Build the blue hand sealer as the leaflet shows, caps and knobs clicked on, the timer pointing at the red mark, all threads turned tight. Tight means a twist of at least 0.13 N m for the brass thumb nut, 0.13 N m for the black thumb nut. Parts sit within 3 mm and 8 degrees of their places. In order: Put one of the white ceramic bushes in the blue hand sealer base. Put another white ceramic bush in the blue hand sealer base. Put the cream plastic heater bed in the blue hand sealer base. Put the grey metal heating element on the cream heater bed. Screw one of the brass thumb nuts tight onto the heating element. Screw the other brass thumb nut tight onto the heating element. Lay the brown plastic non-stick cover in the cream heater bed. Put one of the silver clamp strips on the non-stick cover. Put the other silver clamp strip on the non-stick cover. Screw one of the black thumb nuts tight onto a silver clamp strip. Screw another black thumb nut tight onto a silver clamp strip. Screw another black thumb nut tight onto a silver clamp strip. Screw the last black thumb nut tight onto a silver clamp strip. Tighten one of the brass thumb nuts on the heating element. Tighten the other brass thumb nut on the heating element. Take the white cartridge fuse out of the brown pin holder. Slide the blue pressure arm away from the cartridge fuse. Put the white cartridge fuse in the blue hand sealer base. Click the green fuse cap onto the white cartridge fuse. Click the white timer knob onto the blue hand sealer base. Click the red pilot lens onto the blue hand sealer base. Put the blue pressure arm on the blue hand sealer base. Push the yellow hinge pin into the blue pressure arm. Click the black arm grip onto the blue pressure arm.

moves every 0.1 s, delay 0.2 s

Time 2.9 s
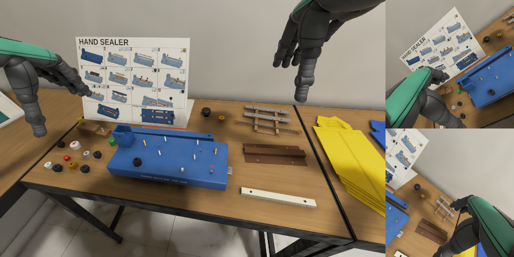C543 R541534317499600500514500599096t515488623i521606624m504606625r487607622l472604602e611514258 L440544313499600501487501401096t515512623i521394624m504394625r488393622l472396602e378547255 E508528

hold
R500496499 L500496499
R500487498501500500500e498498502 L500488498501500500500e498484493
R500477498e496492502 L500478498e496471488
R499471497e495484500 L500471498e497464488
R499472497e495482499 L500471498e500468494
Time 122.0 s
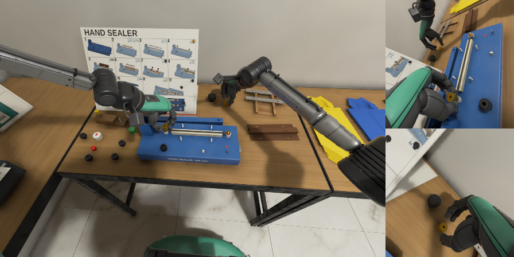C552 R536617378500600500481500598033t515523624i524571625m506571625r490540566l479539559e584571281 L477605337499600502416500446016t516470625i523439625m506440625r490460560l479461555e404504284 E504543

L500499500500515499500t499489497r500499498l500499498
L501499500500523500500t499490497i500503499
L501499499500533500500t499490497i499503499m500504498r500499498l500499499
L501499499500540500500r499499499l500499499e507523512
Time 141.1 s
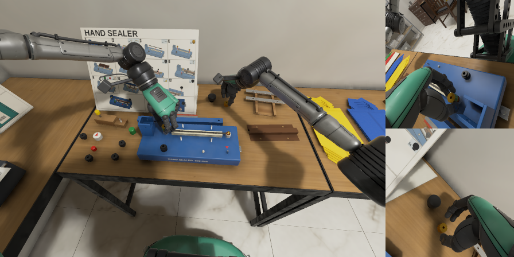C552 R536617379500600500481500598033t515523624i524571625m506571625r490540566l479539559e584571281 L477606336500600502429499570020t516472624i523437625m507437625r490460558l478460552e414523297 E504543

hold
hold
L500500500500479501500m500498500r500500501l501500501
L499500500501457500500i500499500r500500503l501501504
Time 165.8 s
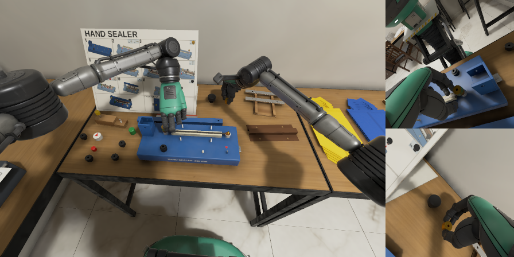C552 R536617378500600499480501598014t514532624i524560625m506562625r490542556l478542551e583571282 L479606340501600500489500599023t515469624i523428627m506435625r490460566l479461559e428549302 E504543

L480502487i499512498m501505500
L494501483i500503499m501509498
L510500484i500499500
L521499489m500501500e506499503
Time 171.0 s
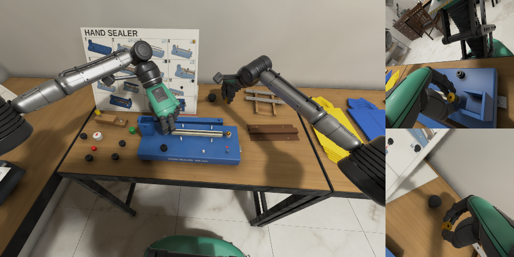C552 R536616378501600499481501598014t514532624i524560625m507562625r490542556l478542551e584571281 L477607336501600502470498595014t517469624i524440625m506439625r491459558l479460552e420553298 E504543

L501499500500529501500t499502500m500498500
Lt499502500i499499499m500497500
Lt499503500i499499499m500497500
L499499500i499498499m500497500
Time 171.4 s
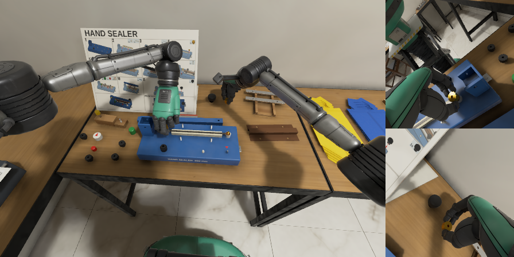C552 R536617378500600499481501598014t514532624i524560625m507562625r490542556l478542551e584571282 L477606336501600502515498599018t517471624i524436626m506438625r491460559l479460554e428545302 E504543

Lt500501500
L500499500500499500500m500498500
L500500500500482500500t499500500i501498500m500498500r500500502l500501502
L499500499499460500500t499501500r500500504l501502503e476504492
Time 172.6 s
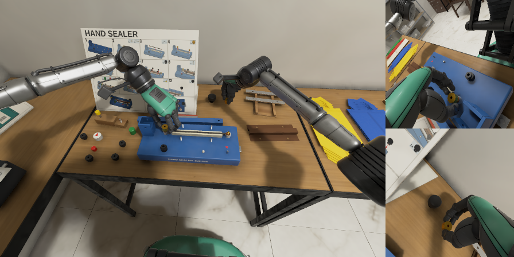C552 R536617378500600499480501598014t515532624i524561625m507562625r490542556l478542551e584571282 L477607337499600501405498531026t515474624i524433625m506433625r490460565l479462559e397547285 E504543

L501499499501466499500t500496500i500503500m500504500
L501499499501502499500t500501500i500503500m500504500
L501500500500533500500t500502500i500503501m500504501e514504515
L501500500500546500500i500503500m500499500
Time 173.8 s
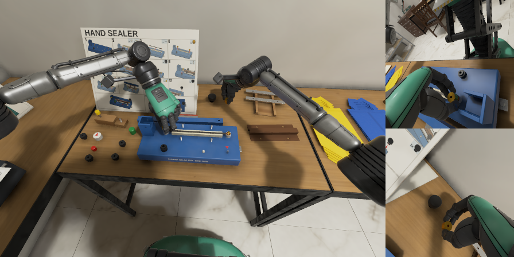C552 R536617378500600499481501598014t515532624i524561625m507562625r490542556l478542551e584571281 L477607336501600501459499591013t519468624i524439625m506441624r490460562l479460556e417547298 E504543

hold
L500499499501501501500t496480493r500499497l500499498
hold
Lt495480493l500499498
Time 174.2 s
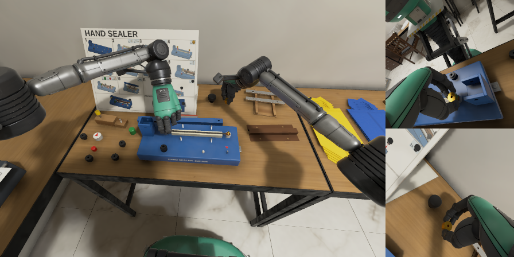C552 R536617378500600499480501598014t515532624i524561625m507562625r490542556l478542551e584571281 L477607336501600501478499597013t519468624i523439625m506442625r490460559l479460554e422547300 E504543

L500499500500508500500
L500499500500527500500r500499499l500499498e517494507
L500499500500535500500
L500499500500524501500t495480492
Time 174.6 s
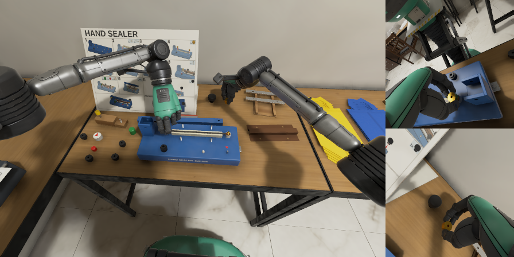C552 R536617378501600499480501598014t515532624i524561625m507562625r490542556l478542551e584571281 L477607336501600501486499599013t518468624i523439625m506442625r490459557l478459552e425546301 E504543

Lr499499499
hold
Lt494480493
Lt496488496i499507498m500505498
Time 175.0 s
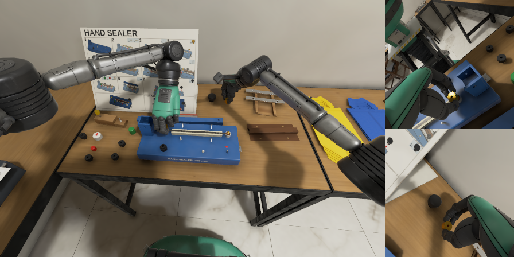C552 R536616378500600499481501598014t515532624i524561625m507562625r490542556l478542551e584571281 L477606336500600501515499599013t517468624i523439625m506442625r490457556l478458551e428545302 E504543

Lt500498500i500501500m500501500
Lt501501500i500499500m500499500
Lt500501500i500499500m500499500
L500500500500492500500t500501500i500498500m500498500
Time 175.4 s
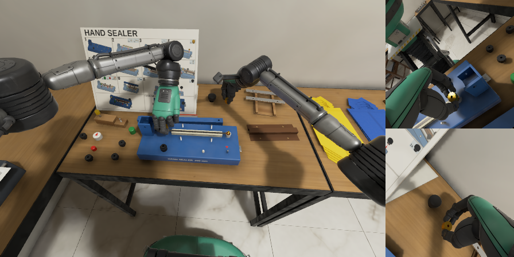C552 R536616378500600499481501598014t515532624i524561625m507562625r490542556l478542551e584571281 L477606336500600501514499599016t518470625i523437626m506441626r490457556l478458551e428545302 E504543

L500500500500472500500t500502500i500498500m500498500
L499500499500454499500t499504500i500495500m500493500r500501502l501501502e469505489
L499500499500446499500t498504500i500497500r500501504l500501503
L500499499500444499500t498502500r500502507l501502506
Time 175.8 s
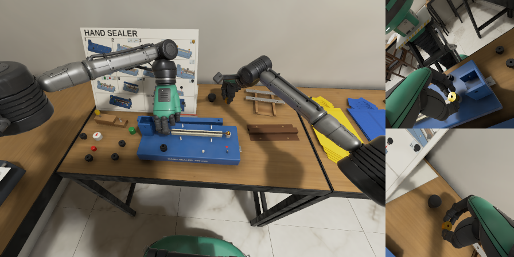C552 R536616378500600499480501598014t515532624i524561625m507562625r490542556l478542551e584571281 L477606336500600501480499598021t518472625i523434625m506437626r490458556l478458551e422546300 E504543

L500499499500444499500l500501504e454501475
L500499500500444499500t499500500m501500500r500500504
L500499500500444499500r500500502l500500502
L501500499500444499500r500500502e462492470
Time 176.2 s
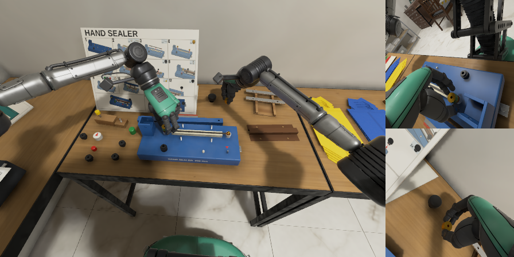C552 R536616378500600499480501598014t515532624i524561625m507562625r490542556l478542551e584571281 L477606337499600502416498554027t516474625i524432626m506432626r490459563l478460556e404547291 E504543

L501499499500446499500r500500502
L500499499500449499500l501500501
L500499499500454499500r500500501l501500501
L501500498501457499500
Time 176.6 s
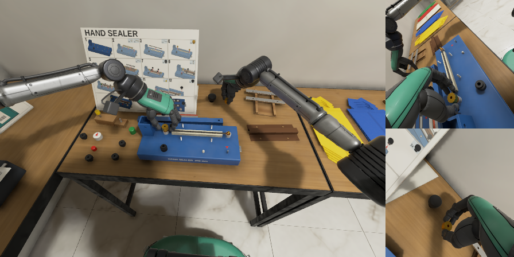C552 R536616378500600499480501598014t515532624i524561625m507562625r490542556l478542551e584571281 L476606337499600501402499481027t515474625i524432626m507433626r490459565l478460558e391543280 E504543

L501500498500458500500t500494500i500505500m500506500l500501501e493505490
L501500499500457500500e498518493
L500499501501460499500t500495500i500506500m500506500
L500499501501488500500i500503500m500502500
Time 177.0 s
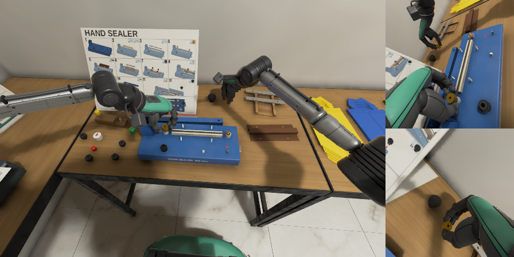C552 R536616378500600499481501598014t515532624i524561625m507562625r490542556l478542551e584571282 L477607336499600501430500428019t515470625i524436626m507436626r490459566l478461559e388546275 E504543

L500500500500521501500t500492498i500503499m499505498r500500499l501500499e499489502
L499500500500539501500t501484495i499506498m499509496r500500497l501499497
L499499501500543500500t502479492i499508496m499511494
L500499502500543499500t500480493r500500497l501500497
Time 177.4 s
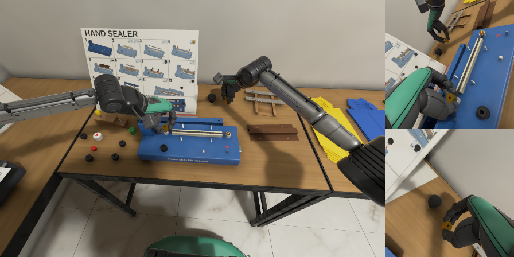C552 R536616378500600499480501598014t515532624i524561625m507562625r490542556l478542551e584571282 L476606336498600501422499438014t517468624i523440625m506438626r490459565l479461558e388544275 E504543

L501499501500546499500t497481493i498509497m500511496r500500497l500500498
L501498501500550499500t493481493l500500498e520506521
L501498500499553500500t491482493r500500497l500499498
L501498501500555500500
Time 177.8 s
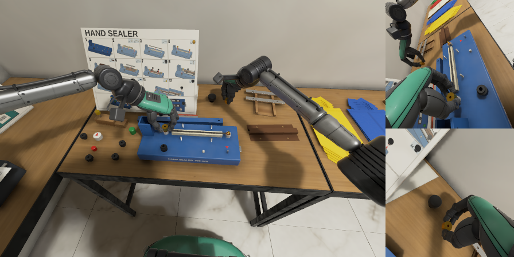C552 R536616378501600499481501598014t515532624i524561625m507562625r490542556l478542551e584571282 L476607336499600502400499497010t522466624i523441624m506440625r490460561l479460555e393546281 E504543

L501498502500557500500t489483493i499508497r500499497l500499498e541504532
L501498503500557499500
L502498504500557500500t487486494i500505498m500511495r500499498l500499498
Rt503515495i499493498m499493498 L503497504500557500500t494486495i500505499m500511495r500499498e548495526
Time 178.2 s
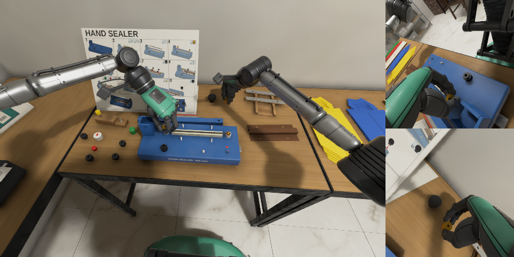C552 R536616378501600499481501598014t515532624i524561625m507562625r490542556l478542551e584571282 L476607336499600502428498569004t524461622i522444623m506440625r490459558l478459553e408548293 E504543

L504496504500543500500e537492519
L505496504500522500500
hold
Lt489499501i499504499m499509497r500499499
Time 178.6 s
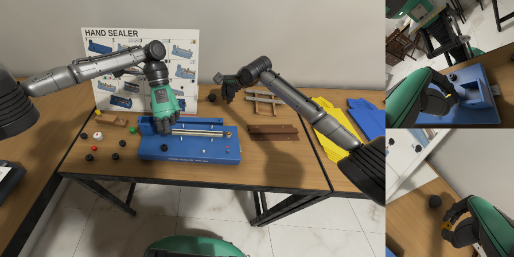C552 R536616378501600499481501598013t516533624i524561626m506562625r490542556l478542551e584571282 L476607336500600501478499597000t528452619i523445624m507440625r490458556l478459551e421547300 E504543

Rt500514495 Lt491505503i499502500m499507498
Lt491507503i499500500m500505498r500499500
L504498503500500500500t490514504i500495500m500499498r500501504l501501504
Lt489522505i501490500m500494499r500502508l501502507
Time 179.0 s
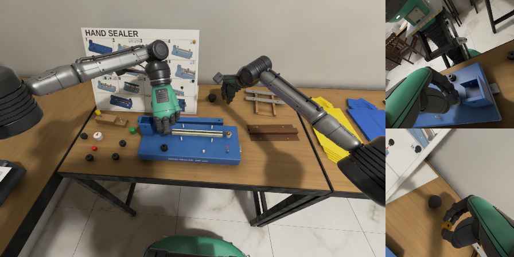C552 R536616378501600499481501598013t515533624i524561626m506562626r490542556l478542551e584571282 L476606336500600501479499598000t528450619i523443625m506440626r490457556l478459551e421547300 E504543

Lt488524506i501490501m500492500r500502505
Lt486527506l500501504
Lt484530505r500500502
Lt481532505l500500502
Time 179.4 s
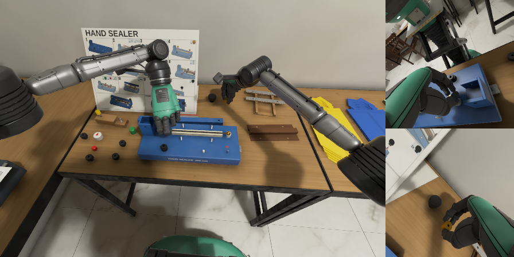C552 R536616378501600499481501598013t515533624i524561626m506562626r490542556l478542551e584571282 L476606336500600501478499598008t528456620i524433625m506433625r490459562l479461558e421546300 E504543

Lt482521500r500500502
Lt498498500r500500502
Lt505490500
Lt507489500
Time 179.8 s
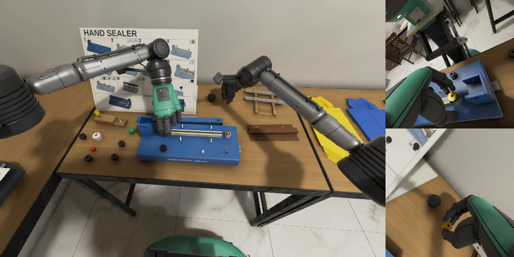C552 R536617378500600499480501598013t515533624i524561626m506562626r490542556l478542551e584571281 L477606336500600501478499598038t508486624i524433626m506432625r490459565l478461560e422546300 E504543

Rt500513496 Lt504494500
Lt502497500
L500500500500488500500
L500500499500469500500
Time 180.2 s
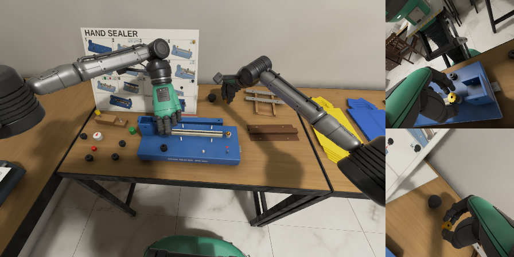C552 R536616378500600499480501598013t515533624i524561626m506562626r490542556l478542551e584571281 L477606336500600501477499597027t515475625i524433626m506432625r490459566l479461560e422546300 E504543

L499500499500456500500
L499499499500453499500e461501479
L500499500500452499500
L500499500500452499500t500499500i500502500m500501500
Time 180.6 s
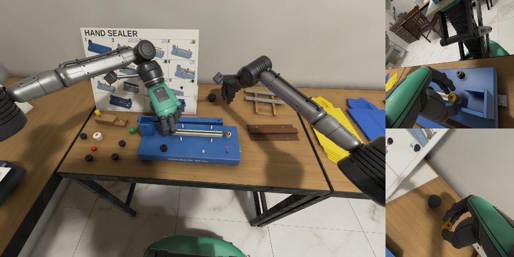C552 R536616378500600499481501598013t515533624i524561626m506562626r490542556l478542551e584571281 L477606336499600501432499573027t515474625i524433626m506432625r490459566l479461560e410548294 E504543

L500500499500452499500t500495500i500506500m500505500e464496473
L500500499500452499500t500495500
L500499500500475499500t500495500i500506500m500505500
L501499499500512499500t500499500i500502500m500501500
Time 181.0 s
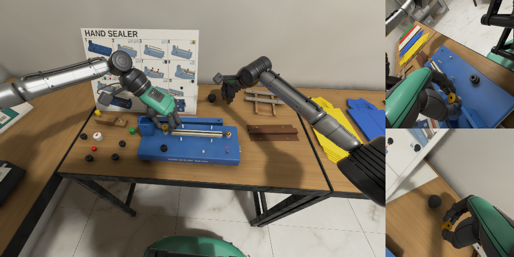C552 R536617378500600499480501598013t515533624i524561626m506562626r490542556l478542551e584571281 L477607337499600501400499508019t515471625i524438626m506436625r490459566l479461560e396546284 E504543

L501500500501539500500t501494498i499503499m500502499r500500499l500500499
L501500500501547500500t501485495i498506497m500505497r500500497l500500497e532502526
L501499500500548500500t501478492i498510496m499509496l501500497
L501498500500548501500r500500497
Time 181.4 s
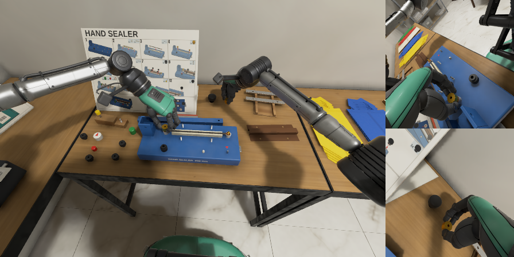C552 R536617378501600499481501598013t515533624i524561626m506562626r490542556l478542551e584571281 L476607336500600502412499548015t517470624i523440625m506439624r490459564l478461559e402548289 E504543

L501498500500549501500i499511496r500500497l501499498
L501498500500549501500t496481494l501500498e539495520
L501498500500537500500t493482494r500500497l500500498
Rm500492496 L501498499500518500500t491483494m501505498l500500498
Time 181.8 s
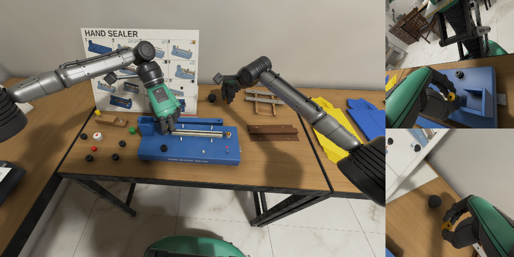C552 R536617378501600499480501598013t515533624i524561626m506562626r490542556l478542551e584571281 L477607336500600502462499593011t522467624i524440625m505441624r490459561l479460556e418548298 E504543

Lr500499497l500500498
Lt489483493l500499498
L501498500500501501500
L502499500500514501500t489483493r499499498l500499498
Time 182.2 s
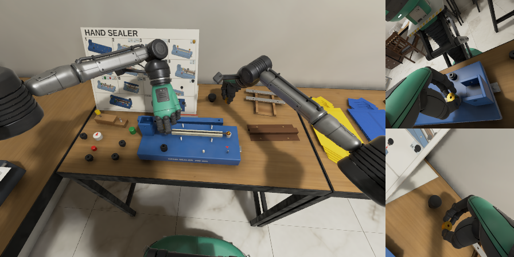C552 R536616378501600499480501598013t515533624i524561626m506562625r490542556l478542551e584571281 L477606336501600501477499597011t522467624i524441625m506441624r491459558l479460553e421547300 E504543

L502499500501533500500e522493508
L503498500501534500500t489484494i498508498m500508497r499499499l500499499
L503498500500519500500
Lt487484493m500509496r500499500
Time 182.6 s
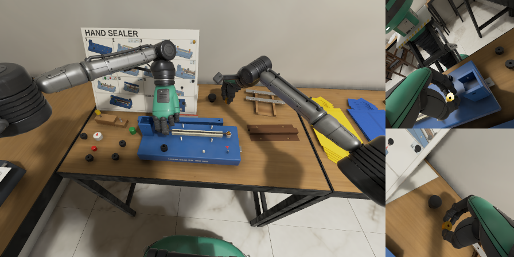C552 R536616378501600499481501598013t515533624i524561626m506562625r490542556l478542551e584571281 L476607336500600501508499600010t521466623i524442625m506439625r490458556l478459551e427545302 E504543

hold
Lt490485494i499507497
Lt494493498i499503499m500504498
L504498500501502500500t501500500i500499500m500501500
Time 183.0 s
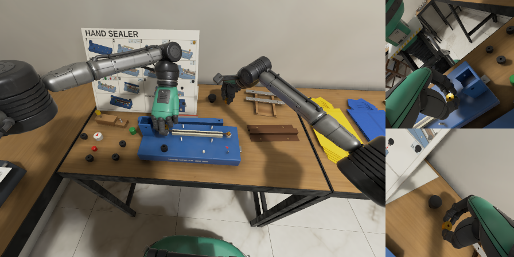C552 R536617378501600499480501598013t515533624i524561626m506562625r490542556l478542551e584571281 L476607336500600501513499599010t521466623i524443624m506439625r490457556l478458551e428545302 E504543

Lt500501500i500498500m500499500
Lt499502500i500498500m500499500
L502499500500500500500t498502500i500499500m500498500
Lt499500500i499501500m500500499e500496501
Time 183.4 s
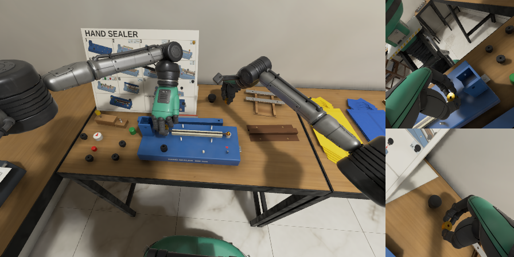C552 R536617378500600499480501598013t515533624i524561626m506562625r490542556l478542551e584571282 L477606337500600501514499599016t522469624i525439625m506437625r490457556l478458551e428545302 E504543

L501496499t498506500i499493500m500494500r500501502l500501501
Ri498492497 L501489499t495510500i499490499m500493500r500502503l501502503
L498477500500498500500t494510500i499490499r500502506l501502505e495482500
L493467499500496500500t496504500i500496500r500501505l500500504e490474499
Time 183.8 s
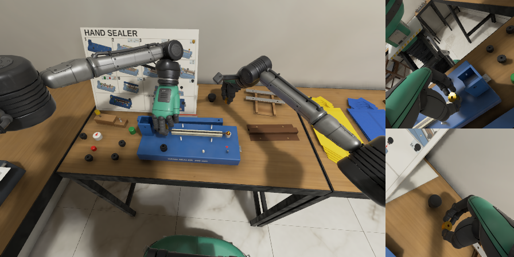C552 R536616378500600499480501598013t515533624i524560625m506562625r490542556l478542551e584571281 L477604336500600501514499599027t520474624i524433625m506432625r490458558l478459552e428543302 E504543

L483466497500492500500t498500501l500500502e480472495
L470476495500487500500r500500502l500500502e468481489
L461487495500482500500i500501500m501500500r500500502e460491484
L459495494500480500500r500500502l500500502e459498481
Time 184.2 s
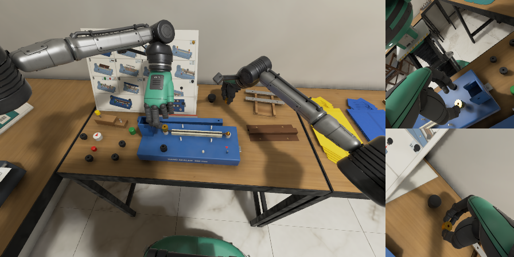C552 R536617378500600499480501598014t514532624i523560625m506562625r490542556l478542551e584571282 L470593335500600502503498600034t516478625i524428625m506430625r490459563l478460557e419534300 E504543

L459499493499480500500r500500502e462501479
L460499494499481500500r500500502e465500477
L460501494500481500500l501500501
R500500499 L460504493500481500500
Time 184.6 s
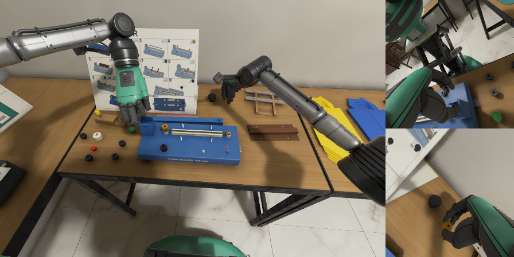C552 R536616378500600499481501598014t514532624i523560625m506562625r490542556l478542551e584571281 L453591333500600502475499597033t516477625i524429625m507430625r490460565l478460559e403533291 E504543

L465516495500483500500l501501501
L474534496499488500500
L485546498499493500500e495513494
L494548499500497500500e502516501
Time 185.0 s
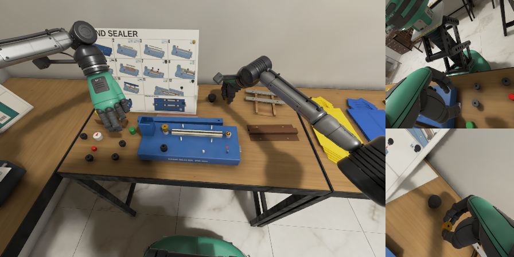C552 R536616378500600499480501598014t514532624i523560625m506562625r490542556l478542551e584571282 L439598331500600501453499588033t516478625i524429625m507430625r490460566l479461560e393536283 E504543

L499539500
L500527499
L500513500
L500505500
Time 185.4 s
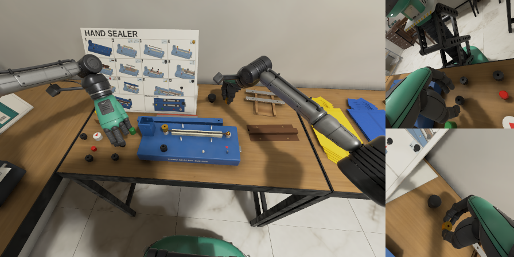C552 R536616378500600499481501598014t514532624i523560625m506562625r490542556l478542551e584571281 L437615330500600501451499587033t516478625i524429625m507430625r490460566l479461560e394542283 E504543

hold
hold
R500499499
R499497494
R498494487
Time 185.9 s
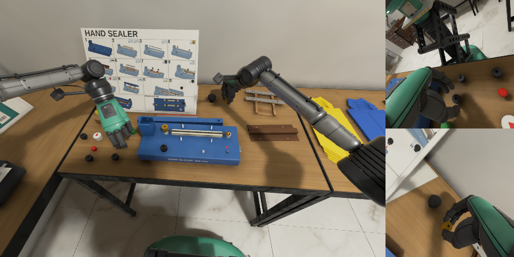C552 R536617378500600499480501598014t514532624i523560625m506562625r490542556l478542551e584571281 L437616330500600501451499587033t516478625i524429625m507430625r490460566l479461560e394542283 E504543

R497488475501499500500
R496483464501498500500
R495480456500497500500t501515496i499492497
R494479452t501517495i499491497m500491497e526499482
